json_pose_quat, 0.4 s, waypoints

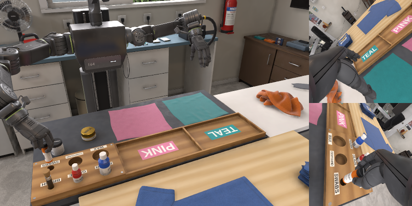R 655 -304 117, -1 1 -100, 63 77 0, 15, tips 13 25 104, 20 53 105, 6 51 106, -8 35 48, -18 35 43. L 447 381 247, 0 0 -100, -100 0 0, 81, tips 13 10 103, 18 -89 104, 3 -90 105, -11 -90 102, -24 -88 86. Base. Camera 1345 -188 618, -81 32 -49, 37 93 -1
{"right": {"position": [0.655, -0.304, 0.117], "rotation": [0.005, -0.337, -0.942, -0.003], "gripper": 0.015, "thumb": [0.013, 0.025, 0.104], "index": [0.020, 0.053, 0.105], "middle": [0.006, 0.051, 0.106], "ring": [-0.008, 0.035, 0.048], "little": [-0.018, 0.035, 0.043]}, "left": {"position": [0.447, 0.381, 0.247], "rotation": [0.001, 0.707, -0.707, 0.000], "gripper": 0.081, "thumb": [0.013, 0.010, 0.103], "index": [0.018, -0.089, 0.104], "middle": [0.003, -0.090, 0.105], "ring": [-0.011, -0.090, 0.102], "little": [-0.024, -0.088, 0.086]}, "base": [0.000, 0.000, 0.000]}

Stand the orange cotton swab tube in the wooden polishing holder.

{"right": {"position": [0.658, -0.306, 0.102], "rotation": [0.001, -0.338, -0.941, 0.000], "gripper": 0.000, "thumb": [0.014, 0.042, 0.098], "index": [0.019, 0.045, 0.103], "middle": [0.005, 0.041, 0.101], "ring": [-0.009, 0.035, 0.047], "little": [-0.018, 0.035, 0.042]}, "left": {"position": [0.446, 0.381, 0.247], "rotation": [0.002, 0.707, -0.707, 0.000]}}
